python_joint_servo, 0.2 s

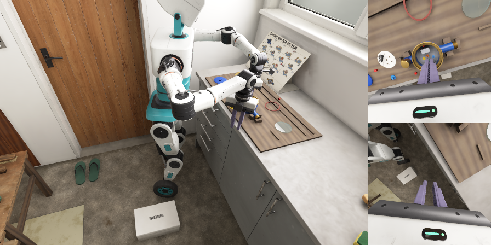R joints 119 75 -111 117 -81 93 -27, 379 -357 1023, 0 0 -100, 92 -38 0, 20. L joints 98 -10 -97 59 -79 87 -100, 478 -103 992, -1 0 -100, 20 -98 0, 2. Torso joints 400. Base. Camera 179 -1122 1719, -5 74 -67, 100 8 2
right.servo_j([2.074, 1.317, -1.943, 2.042, -1.412, 1.616, -0.471])
right.gripper.move(0.020)
left.servo_j([1.710, -0.177, -1.695, 1.023, -1.371, 1.522, -1.752])
left.gripper.move(0.002)
torso.move(0.400)
base.move(0.000, 0.000, 0.000)

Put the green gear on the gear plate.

left.gripper.move(0.017)
base.move(0.000, 0.000, -0.001)
